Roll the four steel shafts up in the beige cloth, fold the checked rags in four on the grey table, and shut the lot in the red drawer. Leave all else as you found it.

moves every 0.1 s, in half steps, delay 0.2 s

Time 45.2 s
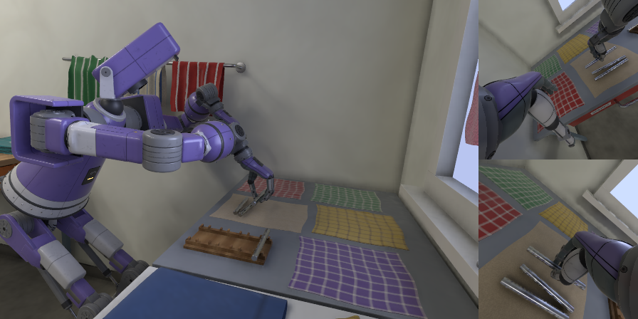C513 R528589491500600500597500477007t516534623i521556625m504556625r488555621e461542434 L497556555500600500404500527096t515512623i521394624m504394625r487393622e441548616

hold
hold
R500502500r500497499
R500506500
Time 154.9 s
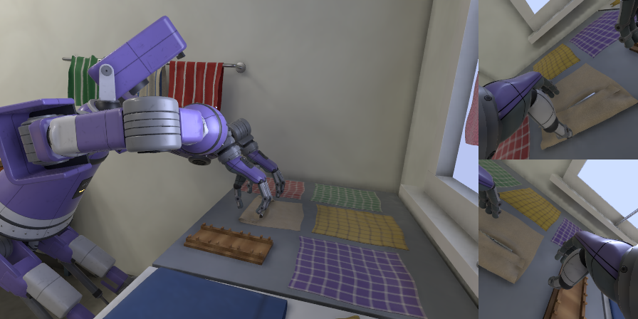C513 R516579448501600500596499473040t515519625i521574625m504575625r488575622e467521382 L530584494502600500404502528080t515501625i521406626m504406626r488405622e470568560

R462502488 L493522493
R463502489 L496522496
R469502492 L499522496
R473502493 L499520499
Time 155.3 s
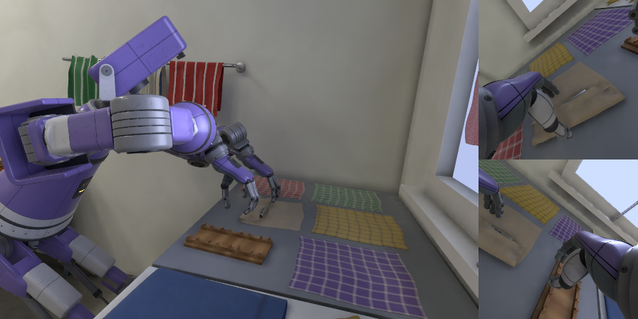C513 R507579445501600500596499473040t515519625i521574625m504575625r488575622e465521378 L527589492501600500404501528080t515501625i521406626m504406626r488405622e469570560

R476502493 L499518499
R479502493 L499516499
R480502495 L500514497
R484502496 L500510497
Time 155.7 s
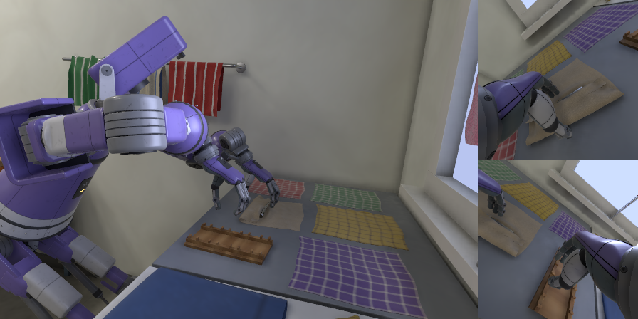C513 R502579443501600500596500473040t515519625i521574625m504575625r488575622e463521376 L527593492501600500404501528080t515501625i521406626m504406626r488405622e468572560

R489500497 L499508499
R491500497 L499506499
R493500499 L500504500
L500502500
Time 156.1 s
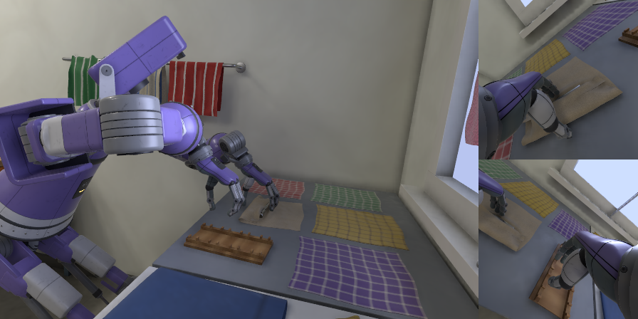C513 R499580443500600500596500473040t515519625i521574625m504575625r488575622e463521375 L527595492501600500404501528080t515501625i521406626m504406626r488405622e467573560

hold
hold
L501500499t500498500m500502500r500502500
L503500500t500492500i500506500m500508500r500507500
L504500499500500503500t500489500i500509500m500511500r500511500
